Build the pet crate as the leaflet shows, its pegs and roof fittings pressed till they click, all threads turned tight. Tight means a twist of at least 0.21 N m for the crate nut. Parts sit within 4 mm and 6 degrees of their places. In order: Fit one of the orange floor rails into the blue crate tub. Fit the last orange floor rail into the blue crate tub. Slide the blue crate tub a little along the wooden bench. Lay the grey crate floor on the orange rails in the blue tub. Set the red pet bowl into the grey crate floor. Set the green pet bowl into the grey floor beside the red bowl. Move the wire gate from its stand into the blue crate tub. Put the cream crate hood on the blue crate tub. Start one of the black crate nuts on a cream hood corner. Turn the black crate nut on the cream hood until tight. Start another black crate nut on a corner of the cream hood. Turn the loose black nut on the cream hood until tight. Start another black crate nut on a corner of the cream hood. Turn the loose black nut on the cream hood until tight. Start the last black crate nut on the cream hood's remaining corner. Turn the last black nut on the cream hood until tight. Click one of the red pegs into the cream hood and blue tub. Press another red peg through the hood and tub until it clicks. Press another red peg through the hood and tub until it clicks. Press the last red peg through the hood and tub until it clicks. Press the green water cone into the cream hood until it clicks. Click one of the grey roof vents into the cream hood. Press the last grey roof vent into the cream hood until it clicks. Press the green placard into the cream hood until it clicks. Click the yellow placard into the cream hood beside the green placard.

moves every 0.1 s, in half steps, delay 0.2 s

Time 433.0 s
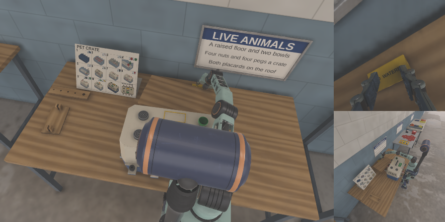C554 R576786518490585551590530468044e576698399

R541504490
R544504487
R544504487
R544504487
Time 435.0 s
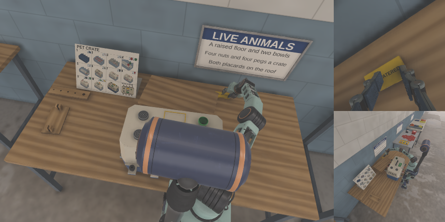C554 R620786501490585551590530468043e605694386

hold
hold
hold
R500484500
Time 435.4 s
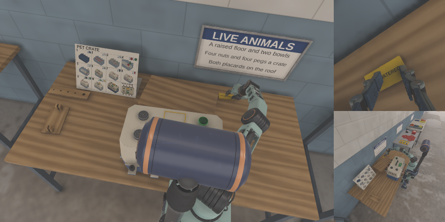C554 R624786499490585551590530468043e606694385

R500466500
R498450502
R492446502500498498500
R476450505499496494500
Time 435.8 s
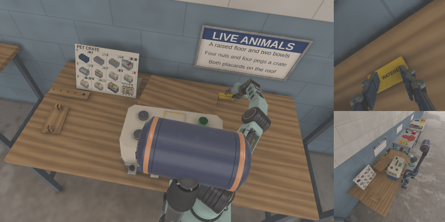C554 R624782499490586551590530467044e606689384

R461456508497494493510
R457470508497494493500
R466482504499496494500
R482494501499498496500
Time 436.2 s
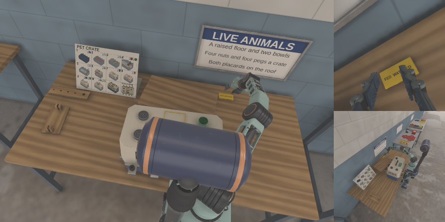C554 R618771500492587549592526470047e602680385

R494498501
hold
hold
hold
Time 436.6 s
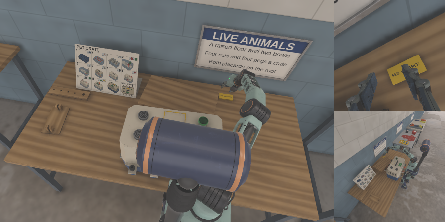C554 R614770500494587549593523471054e600678386

hold
B500499500
B500495500
B500490500
B499485500
B499480500
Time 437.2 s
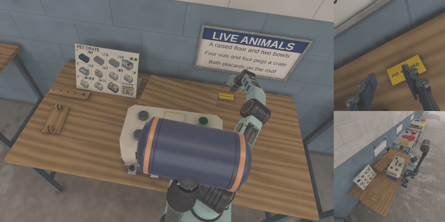C554 R615770500494587549593523471054e602679385

B499475500
B499471500
B499469500
B499467501
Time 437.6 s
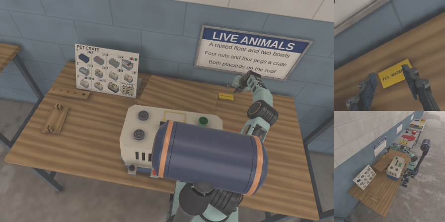C554 R625770498494587549593523471054e613679383

B499465501
B499464500
B499464500
B498466500
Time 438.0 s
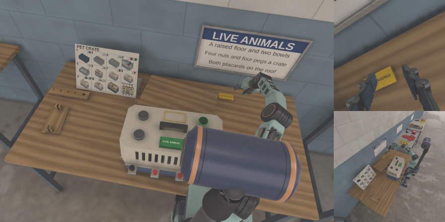C554 R639770495493587549593523471054e627679380

B498467500
B499469500
B499472500
B499476500
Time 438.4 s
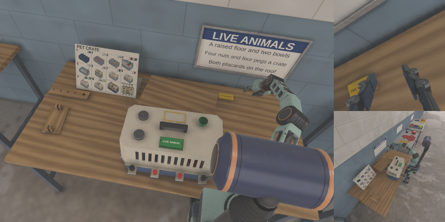C554 R654770492493587549593523471054e642679377

B500481500
B500486501
B500490501
hold
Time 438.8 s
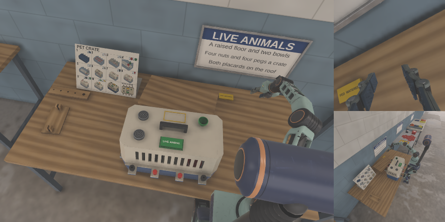C554 R664770490493587549593523471054e651679375

hold
hold
hold
hold
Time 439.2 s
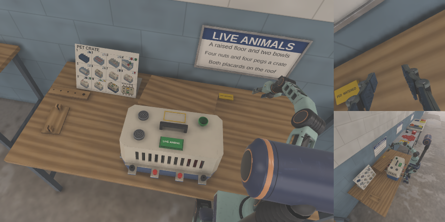C554 R665770490493587549593523472054e652679375

R476496504499498496500
R447492508497494493525
R419488513496492489500
R403488516495490487540
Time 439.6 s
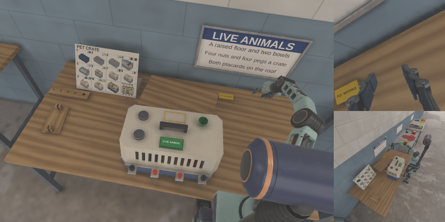C554 R662769490494587548594521473054e648676376

R395486518495490487540
R392486518493490487540
R395486518493490485528
R401488517493490487500
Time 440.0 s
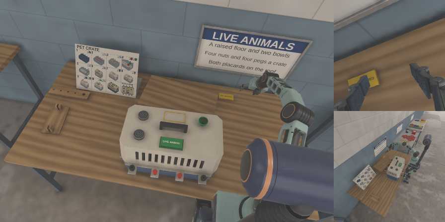C554 R640767493499589545597511479099e632672381

R419488513494490491500
R445492508497494493500
R472496505
hold
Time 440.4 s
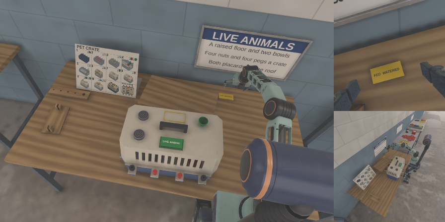C554 R621764497504591541599502486120e619673385

hold
hold
R500518498
R499540496
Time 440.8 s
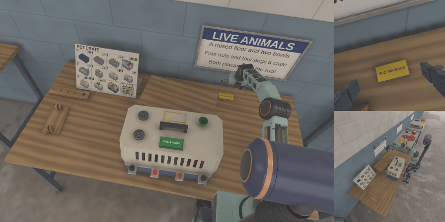C554 R619764497505591540599500487120e618673385

R499562494
R499572496500498500500
R500570502
R501562508
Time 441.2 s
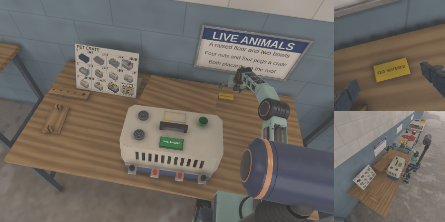C554 R619774496505591540599500487120e618678387

R501554514500500502500
R501546518
R503534516
R500524512
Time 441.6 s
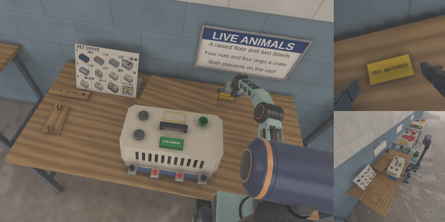C554 R619787498504592540599501487120e618690390

R501512506
R500504502
hold
hold
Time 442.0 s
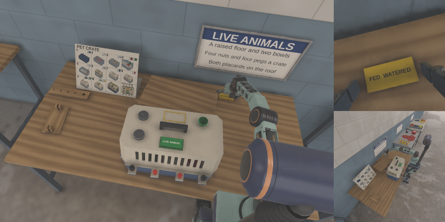C554 R619791500504591540599501487120e617695390

R500500500500500500468
hold
hold
hold
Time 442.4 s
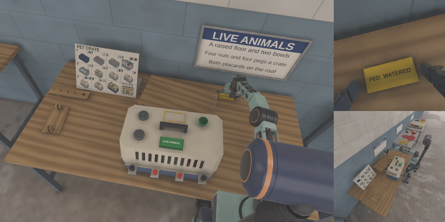C554 R619791500504591540599501487116e617695390

hold
hold
hold
hold
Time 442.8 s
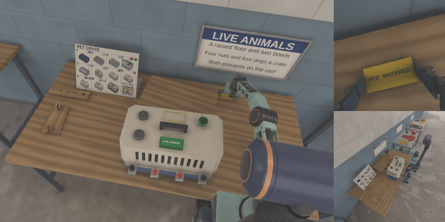C554 R619791501504591540599501487099e617695390

R500476500
R500448498
R495420495
R488408488
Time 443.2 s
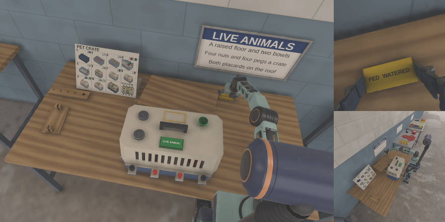C554 R619788501504591541599501487098e617691390

R478402480e501418482
R469406473
R461414465
R449420457
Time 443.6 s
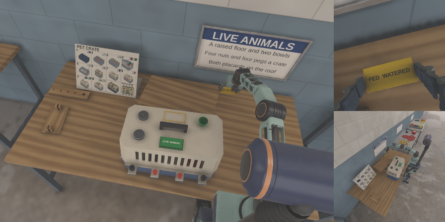C554 R615767497504591541599501487098e617672385

R442428452
R439438448
R437444445
R434446441
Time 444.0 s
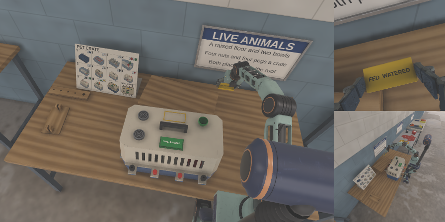C554 R604750487504591541599501487098e612654376

R432448440
R432452440
R432454440498498500500
R431456438
